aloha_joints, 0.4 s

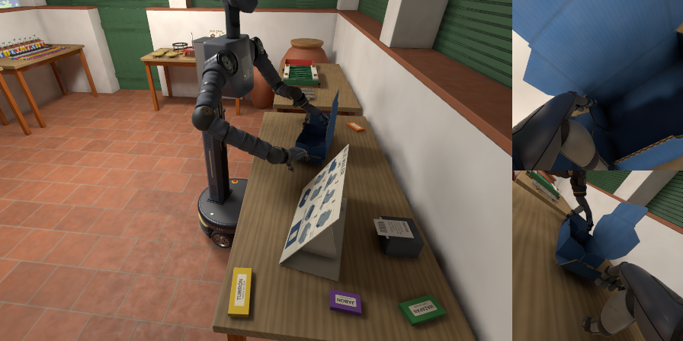R joints 31 69 -59 86 148 -44 -103, 481 -306 69, 21 38 -90, 34 84 43, 60, tips 15 12 125, 21 86 125, 4 88 125, -12 89 122, -28 91 108. L joints 23 31 -52 117 -1 -81 59, 494 113 74, 16 1 -99, -99 -3 -16, 96, tips 15 18 120, 21 -109 123, 4 -113 123, -12 -112 119, -28 -110 99. Torso joints 748. Base. Camera 665 -1380 780, -28 77 -57, 94 34 0
[0.408, 0.534, -0.902, 2.048, -0.022, -1.414, 1.027, 1.00, 0.015, 0.018, 0.120, 0.021, -0.109, 0.123, 0.004, -0.113, 0.123, -0.012, -0.112, 0.119, -0.028, -0.110, 0.099, 0.548, 1.207, -1.030, 1.501, 2.590, -0.774, -1.791, 0.62, 0.015, 0.012, 0.125, 0.021, 0.086, 0.125, 0.004, 0.088, 0.125, -0.012, 0.089, 0.122, -0.028, 0.091, 0.108, 0.748, 0.000, 0.000, 0.000]

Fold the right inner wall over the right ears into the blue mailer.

[0.412, 0.531, -0.897, 2.030, 0.012, -1.418, 1.019, 0.99, 0.015, 0.015, 0.120, 0.022, -0.113, 0.121, 0.004, -0.102, 0.125, -0.012, -0.112, 0.119, -0.028, -0.110, 0.099, 0.572, 1.104, -1.048, 1.429, 2.511, -0.797, -1.728, 0.71, 0.015, 0.005, 0.125, 0.021, 0.089, 0.126, 0.004, 0.089, 0.125, -0.012, 0.089, 0.122, -0.028, 0.091, 0.109, 0.747, 0.000, 0.000, 0.000]
